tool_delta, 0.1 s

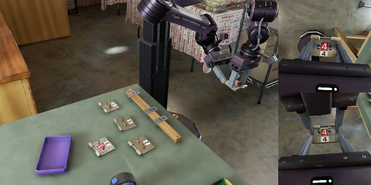R 364 526 903, 41 56 -73, -84 -9 -54, 69. L 383 528 872, -13 99 3, -84 -10 -53, 61. Camera 636, 0 55 84, 100 0 0

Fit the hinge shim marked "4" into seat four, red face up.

R501500499501501499487 L500500500500500500500
